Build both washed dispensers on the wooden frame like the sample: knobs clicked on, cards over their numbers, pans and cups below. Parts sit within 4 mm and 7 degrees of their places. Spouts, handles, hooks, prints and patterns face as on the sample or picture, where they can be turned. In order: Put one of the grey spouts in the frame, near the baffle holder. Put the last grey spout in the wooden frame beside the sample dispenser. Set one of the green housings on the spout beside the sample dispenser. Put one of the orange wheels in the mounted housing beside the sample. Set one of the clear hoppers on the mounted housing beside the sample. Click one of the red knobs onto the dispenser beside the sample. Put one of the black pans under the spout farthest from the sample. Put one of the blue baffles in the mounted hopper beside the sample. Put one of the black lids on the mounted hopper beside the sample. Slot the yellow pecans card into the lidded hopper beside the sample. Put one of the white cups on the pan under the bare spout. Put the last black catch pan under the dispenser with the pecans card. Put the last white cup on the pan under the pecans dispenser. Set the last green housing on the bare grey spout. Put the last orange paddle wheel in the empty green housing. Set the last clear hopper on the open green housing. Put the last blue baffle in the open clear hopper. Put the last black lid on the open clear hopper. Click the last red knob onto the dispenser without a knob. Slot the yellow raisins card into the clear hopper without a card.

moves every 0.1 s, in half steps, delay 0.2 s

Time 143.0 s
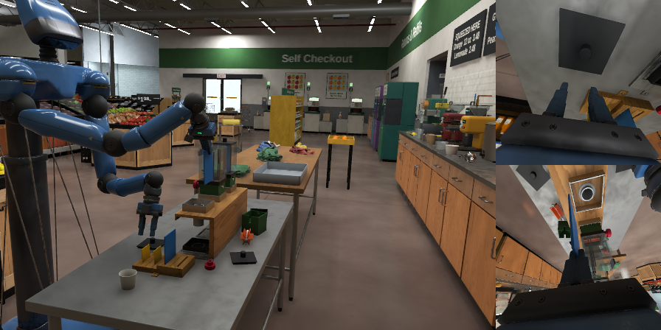C510 R465553619516582555403502526003e384542587 L401641618493594466598501480040e340602681

B500519500
hold
hold
L498500494
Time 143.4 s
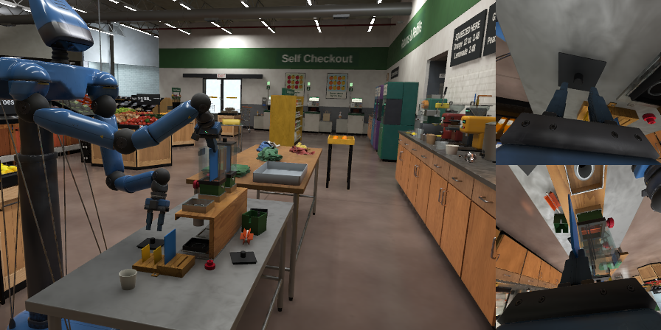C510 R468553633516582554403502526003e387542600 L404641632492594466598501480040e343602695

hold
hold
hold
hold
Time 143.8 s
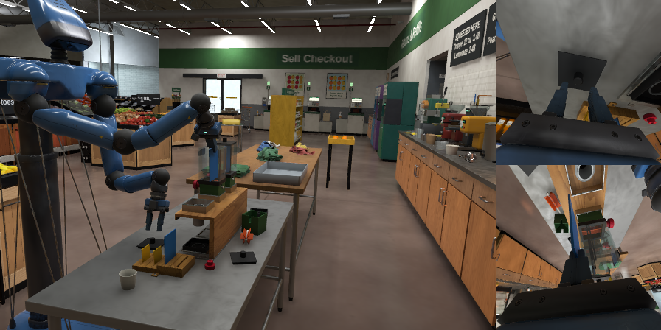C510 R467553630516582555403502526003e387542600 L404641630493594467598501480040e343602694

hold
hold
hold
R509486501502500499500
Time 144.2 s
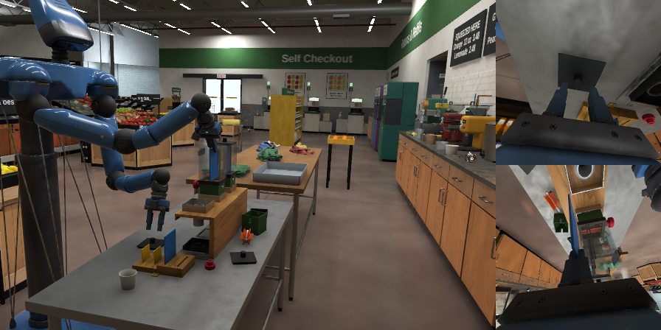C510 R468553632516582555403502526003e387542600 L404641632493594467598501480040e343602694

R520470504504500499500
R531448504505502496500
R539430504505504496500
R539414504506506498500
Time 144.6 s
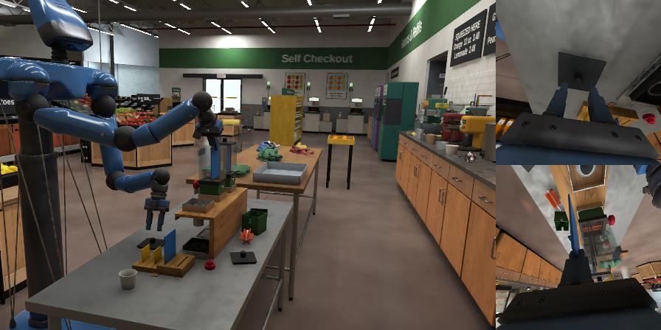C510 R470550632516581556403502526003e389538600 L404641631493594467598501480040e343602694

R532404506504508501500
R515406514501508504500
R498416524496508508500
R481434542492504509500
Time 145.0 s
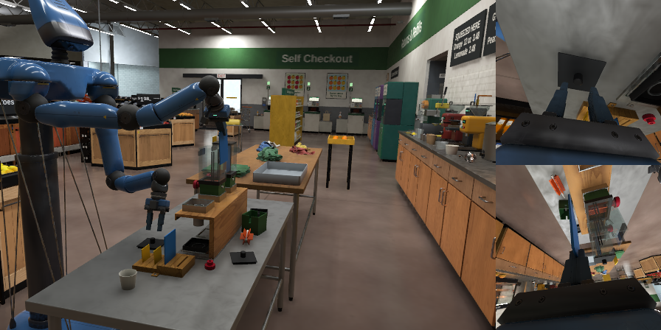C510 R478532633519579559405501530003e392516599 L404641631493594467598501480040e343602694

R469448563492500507500
R467464583493494504500
R468476593496490499500
R468494587497490497500
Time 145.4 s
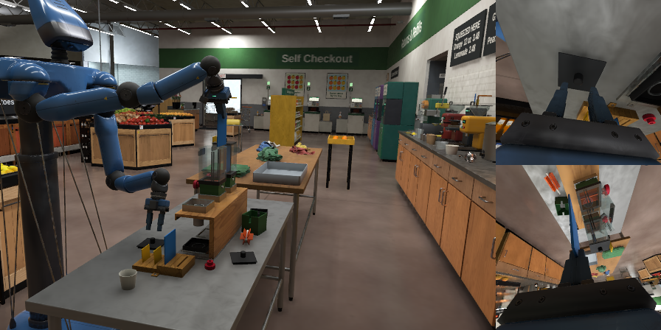C510 R475517642517582554406497533003e391499606 L404641631493594467598501480040e343602694

R471512571499490496500
R481522542501492497500
R490526520
R496518506
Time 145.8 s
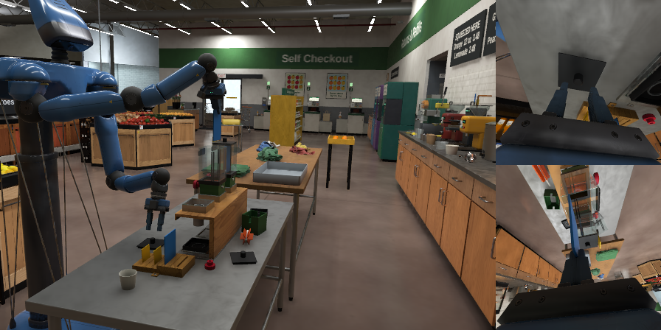C510 R468516662514583553403500525003e390506618 L404641631493594467598501480040e343602694

hold
hold
hold
hold
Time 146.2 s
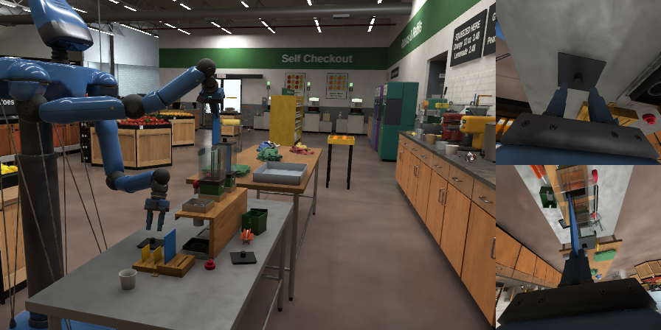C510 R467520663513583554403500525003e390510618 L404641631493594467598501480040e343602694

hold
hold
R500502500
R500506500
R501508502
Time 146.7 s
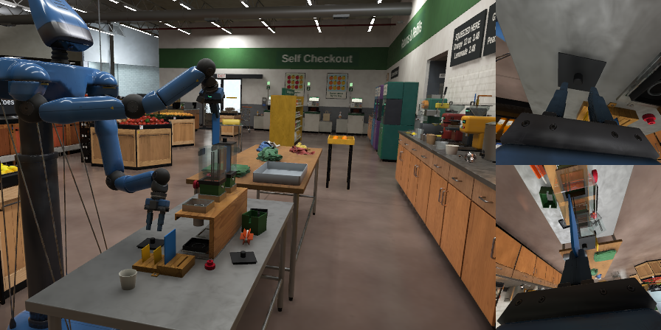C510 R467520663513583554403500524003e390510618 L404641631493594467598501480040e343602694

R501508502
R499510503
R501510502
R501510502
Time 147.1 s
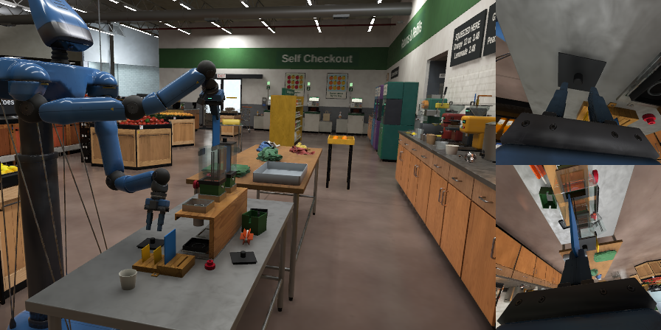C510 R467522663514583554403500524003e390512618 L404641631493594467598501480040e343602694

R498510501
R498510501
R500510500
R500510500
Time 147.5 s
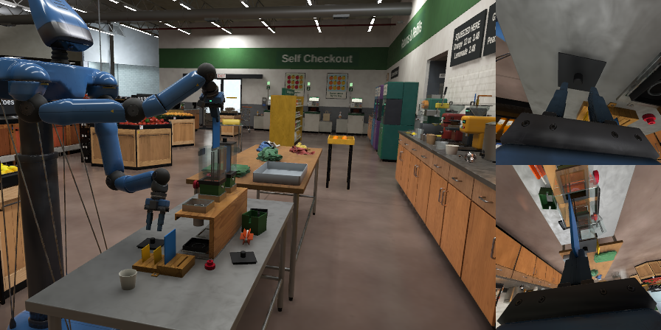C510 R467525664513583554403500524003e390514618 L404641631493594467598501480040e343602694

R499510498
R500510500
R498510501
R498510501
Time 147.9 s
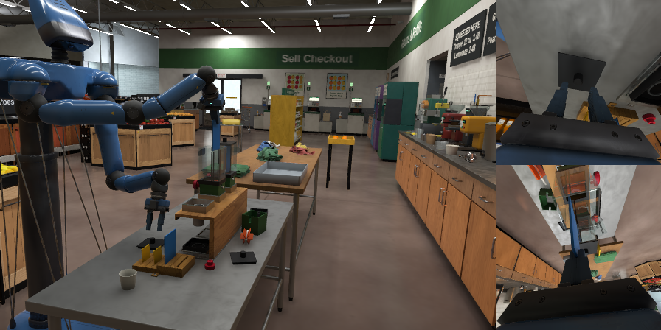C510 R467527663513583554403500524003e390516618 L404641631493594467598501480040e343602694

R500510500
R500510500
R499508498
hold
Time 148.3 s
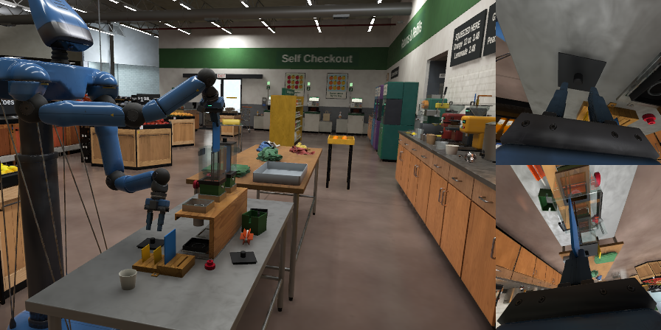C510 R467529664513583554403500524003e390518618 L404641631493594467598501480040e343602694

R498500501
hold
hold
hold
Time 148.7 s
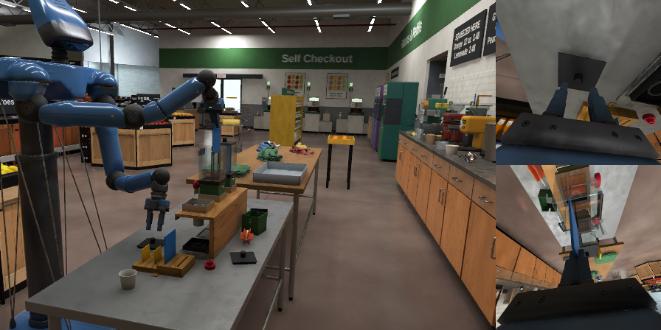C510 R467530664513583554403500524003e390519618 L404641631493594467598501480040e343602694

hold
hold
R498498501
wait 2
R497512499
R497526499
R500542500
R500552500
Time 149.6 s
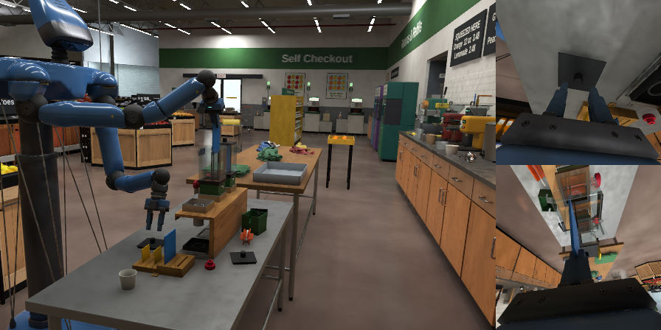C510 R467531664514583554403500524003e390520618 L404641631493594467598501480040e343602694

R500558500
R500558500
R500558500
R498558501
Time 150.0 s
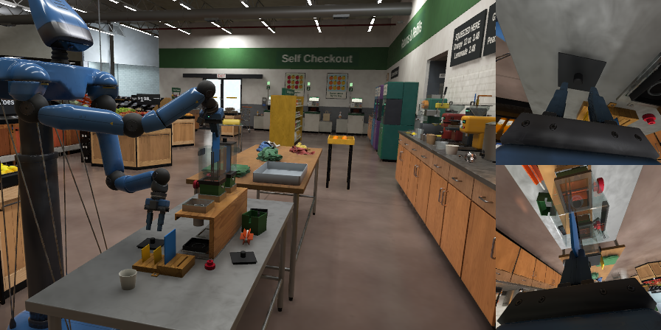C510 R467544664513583554403500524003e389531618 L404641631493594467598501480040e343602694

R498550501
R500540500
R500528500
R498520501499500498513
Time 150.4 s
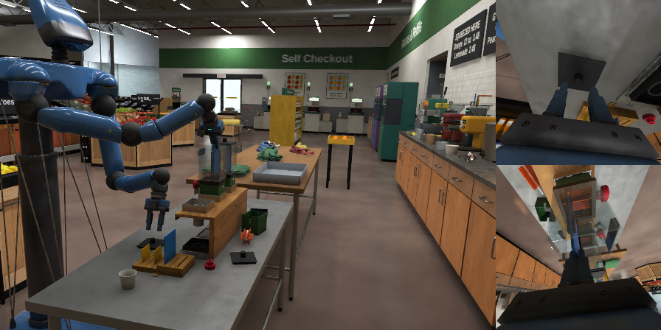C510 R467555664513583554403500524003e387537618 L404641631493594467598501480040e343602694

R498508501
hold
hold
hold
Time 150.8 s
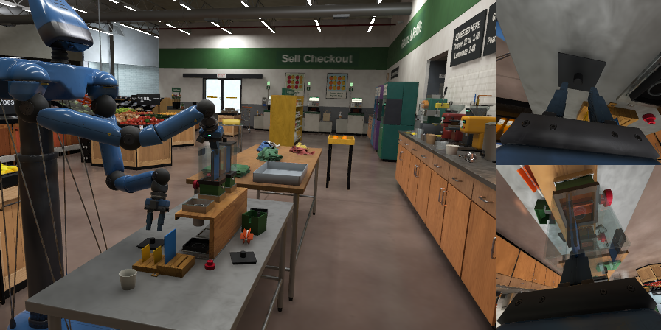C510 R467559664514583554403501524006e386541618 L404641631493594467598501480040e343602694

hold
R500500500 L499512496
L497528491
L496540487499502498500
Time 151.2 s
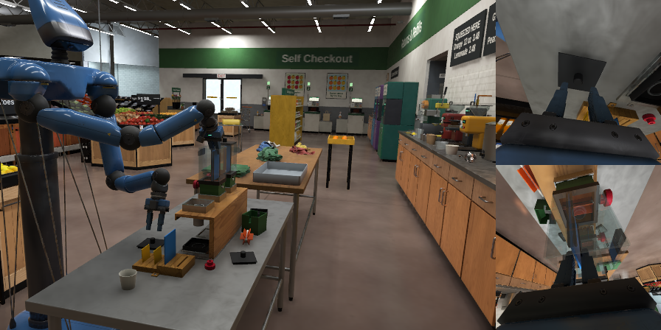C510 R467559664514583554403501524016e386541618 L404641631493594467598501480040e343602694

L495544485
L496536487
L497524491
L499512496
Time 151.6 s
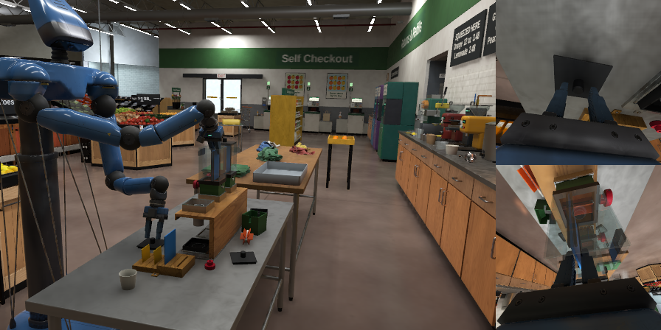C510 R467559664514583554403501524016e386541618 L403650628493594467598500479040e342602694

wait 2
L500500500500500500460
hold
L500498500
hold
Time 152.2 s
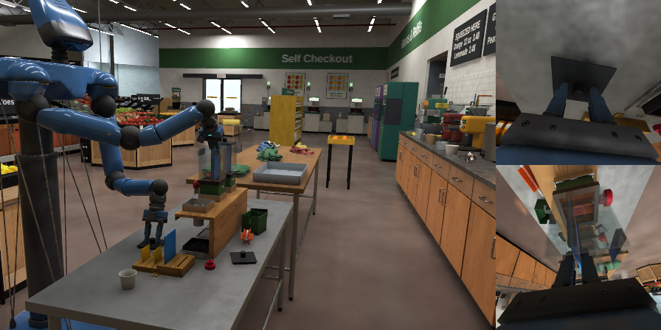C510 R467559664514583554403501524016e386541618 L403653627493594466598500479040e342602694

hold
hold
hold
hold
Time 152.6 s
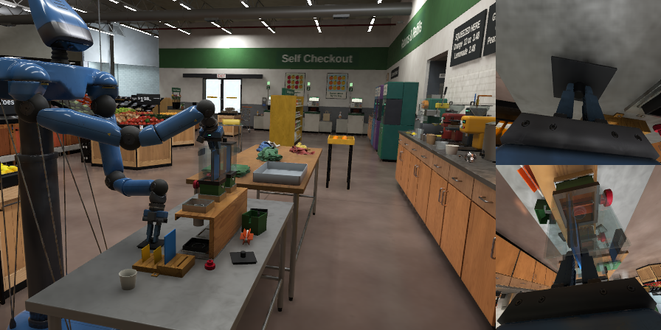C510 R467559664514583554403501524016e386541618 L403653627493594466598500479020e342602694

R497486491 L500490500
R495470480500500500503 L500482500
R492456471 L500478500
R492450463502500499500 L500480500
R491460454505504496500 L499488498
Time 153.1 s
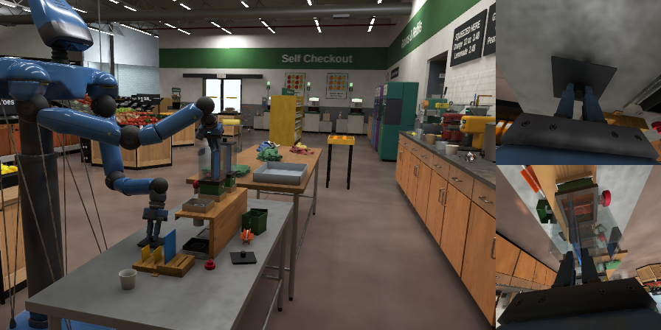C510 R467555661514583554403501524016e387540617 L403650627493594466598500479020e342602694

R489480449510506492500 L499496498
R483510438513510489500
R476532428514512487500
R466550423513510487500
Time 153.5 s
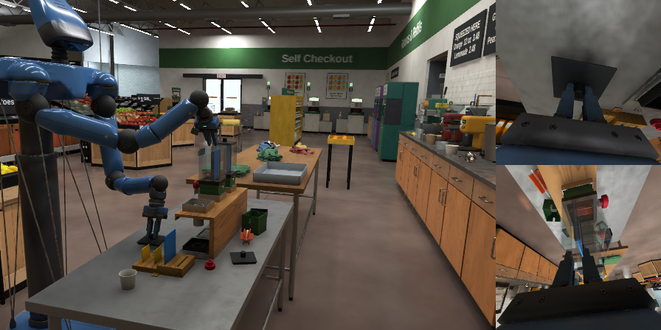C510 R464548651520579557404504528019e386543611 L403648627493594466598500479020e343602694

R459558423511508490500
R457564428508506493500
R455568431504506499500
R454570433503504501500
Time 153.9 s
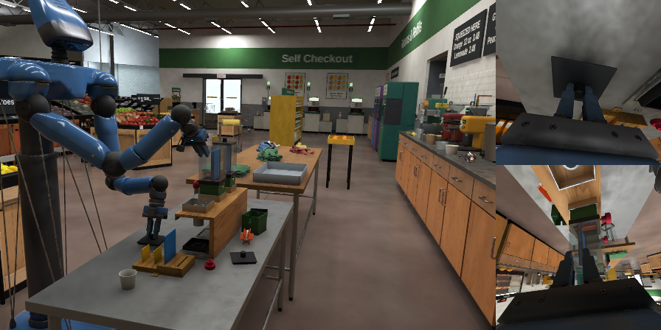C510 R455562632532571562407510537019e373568598 L403648627493594466598500479020e343602694

R454572433501502502500
R454572433499500504500
R454574431500500506500
R454574433500498506500
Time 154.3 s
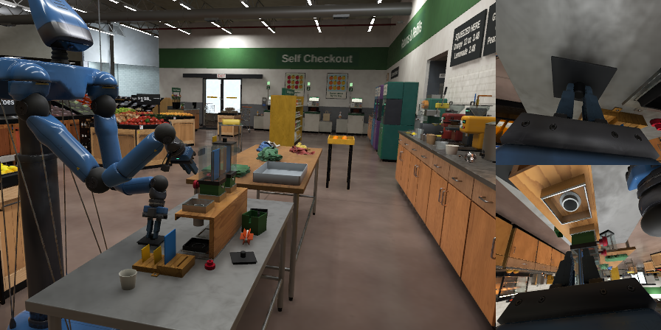C510 R447575619533571562408508539019e364578592 L403648627493594466598500479020e343602694

R455574435498498507500
R455574435499498509500
R455576435501496508500
R456574433500494506500
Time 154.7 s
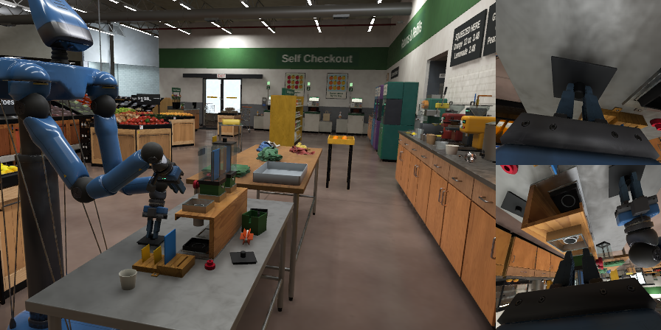C510 R435594602528573563407503538019e351588586 L403648627493594466598500479020e343602694

R458574432502494506500
R459572429504492505500
R463570428505490503500
R467570427504490501500
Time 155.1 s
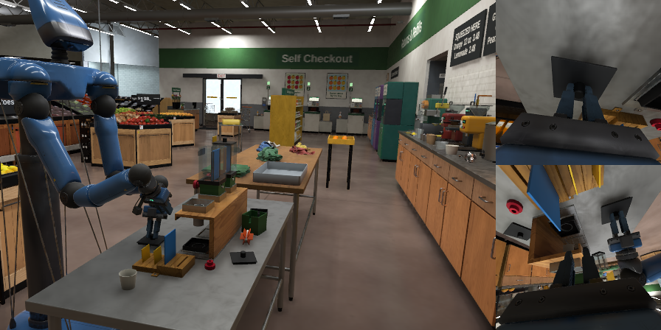C510 R426610587522572566406498533019e344591581 L403648627493594466598500479020e343602694

R469568428506492498500
R476562441507492496500
R483556457504492494500
R492546482503494497500
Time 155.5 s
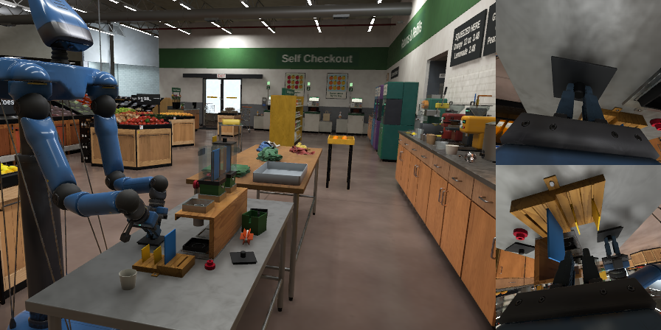C510 R420624573518569570404498527019e342590575 L403648627493594466598500479020e343602694

R499534503
R502516506499500498500
hold
hold
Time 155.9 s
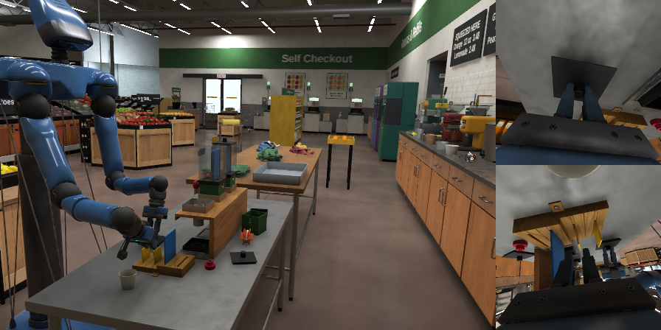C510 R419633570517566573403500523019e343589572 L403648627493594467598500479020e343602694

hold
hold
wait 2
R502508512499500504500
R505518521500500506500
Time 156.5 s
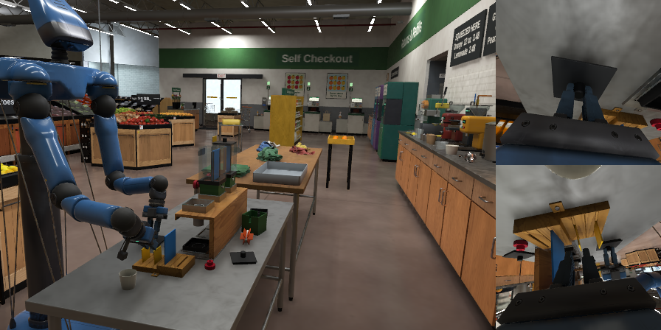C510 R419633570518567573403500524019e342589572 L403648627493594467598500479020e343602694

R508528531
R510532535
R506528532
R503518522
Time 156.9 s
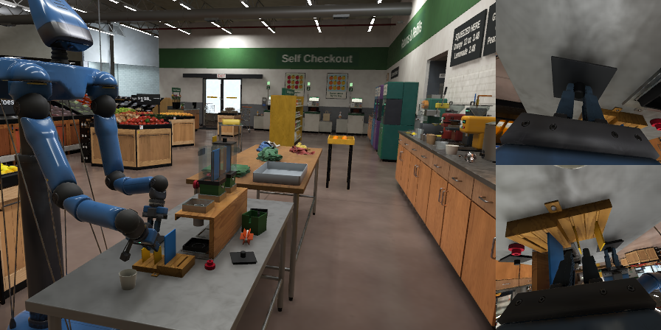C510 R420637574516567573403497523019e343589574 L403648627493594467598500479020e343602694

R501510510
hold
hold
R500498500500502500481
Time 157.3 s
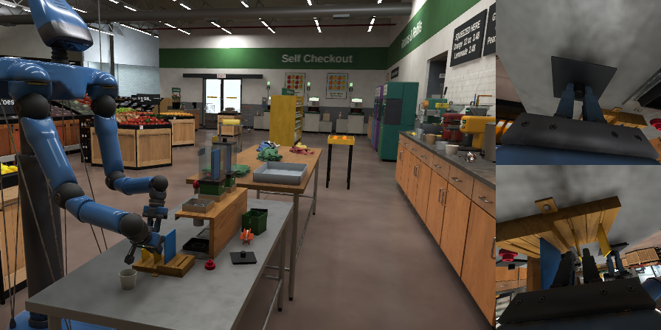C510 R421641579516567573403497524019e343590576 L403648627493594466598500479020e343602694

hold
R500500500500500500500
hold
hold
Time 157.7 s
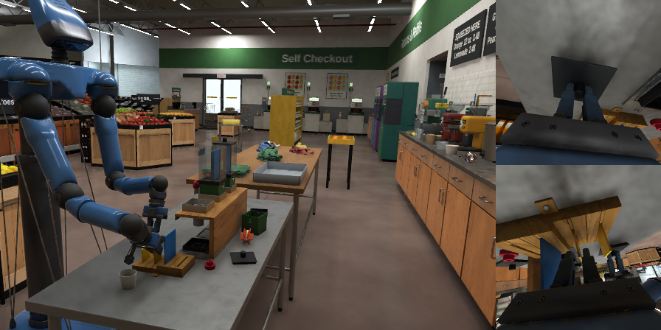C510 R421641579516567572403497524019e343590576 L403648627493594466598500479020e343602694

hold
hold
hold
R498484501
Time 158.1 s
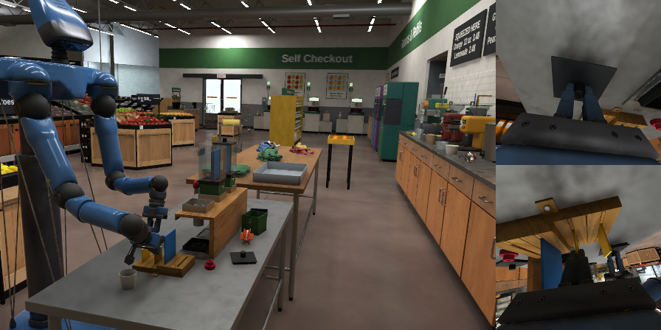C510 R421641579516567572403497524003e343590576 L403648627493594466598500479020e343602694

R500466500
R503448501
R504432505502502499500
R508416512504506499500
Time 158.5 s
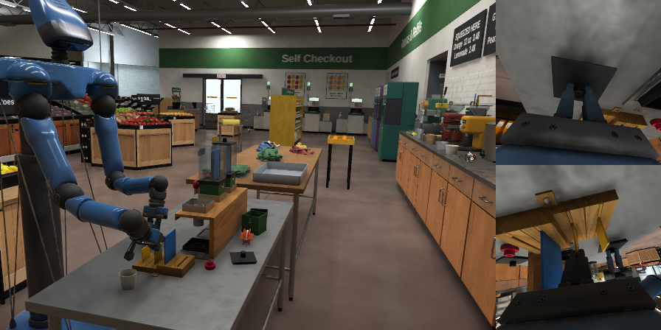C510 R421636579516567572403497524003e343590576 L403648627493594467598500479020e343602694

R512406517506508498500
R516400522508510497500
R517400526508512497500
R518400528508512499500
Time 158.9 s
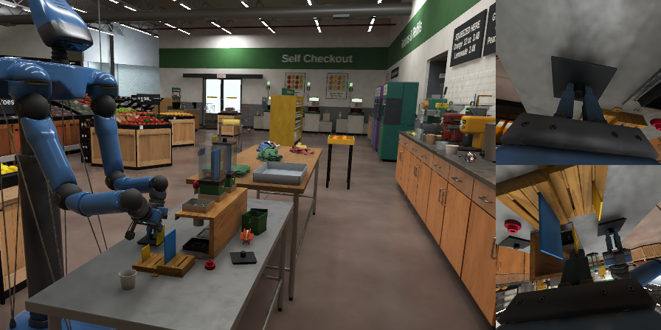C510 R424615582522565573405498530003e342591578 L403648627493594466598500479020e343602694

R522402528509510503500
R536410526506508506500
R548422524503508508500
R563440525500504506500
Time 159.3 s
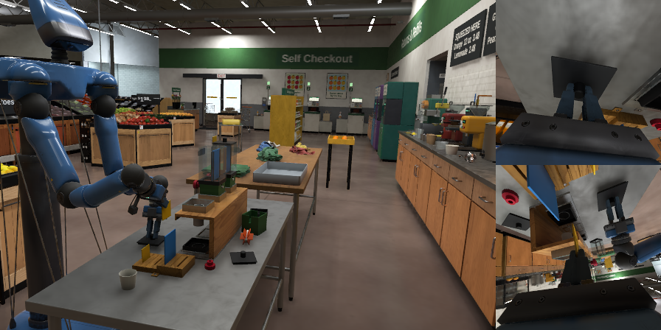C510 R429594588526562574407494538003e348588577 L403648627493594466598500479020e343602694

R575460529497498505500
R581478540494492502500
R580492549491488499500
R568502551491484497500
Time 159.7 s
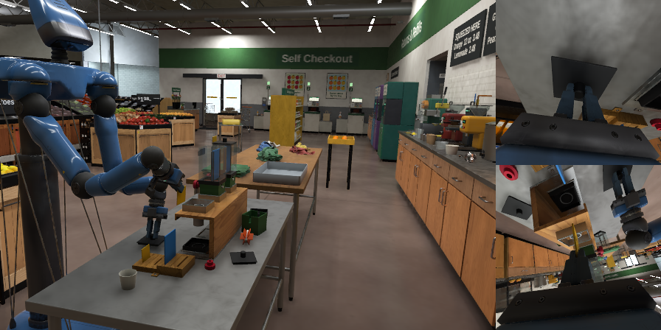C510 R443585594524563574408491537003e358580577 L403648627493594467598500479020e343602694

R553508545490484495500
R535510535492488494500
R521508525495492497500
R510504511
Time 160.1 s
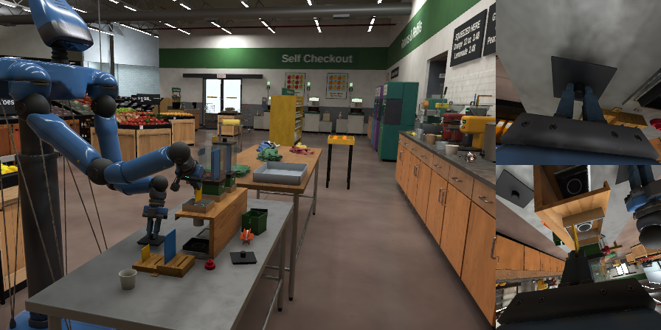C510 R456585604516568572404495527003e371568581 L403648627493594466598500479020e343602694

hold
R500498500499500498500
hold
R498498501
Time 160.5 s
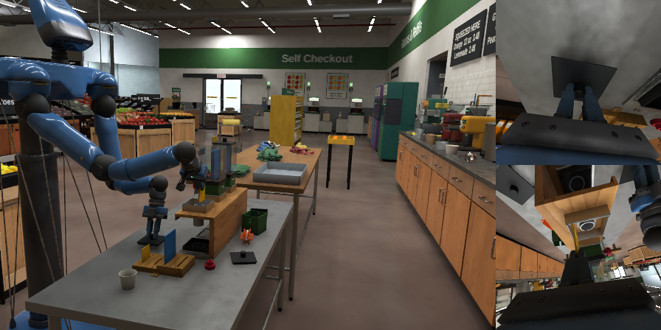C510 R458586606515569571403496525003e374565583 L403648627493594467598500479020e343602694

R498490501e500492500 L500490500e500490500
R500474500e500474500 L500472500e500474500
R499458498e500460500 L500458500e500462500
R497450499e502456499 L498450501e502458499
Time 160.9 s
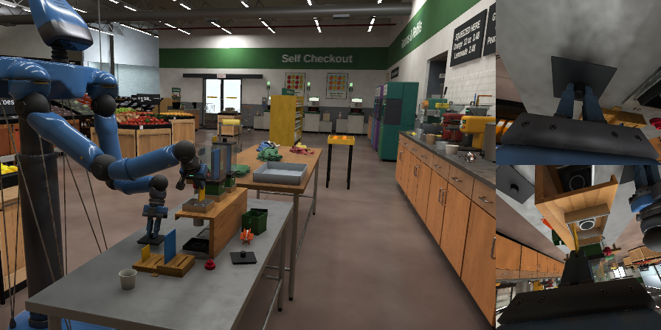C510 R458584607515569571403496524003e374564583 L403647627493594466598500479020e343601694

R498450501e502458499 L498450501e502458499
R498454501e500458500 L500454500e502460499
R500460500e500460500 L500458500e500460500
R500470500e498462501 L500468500e500460500
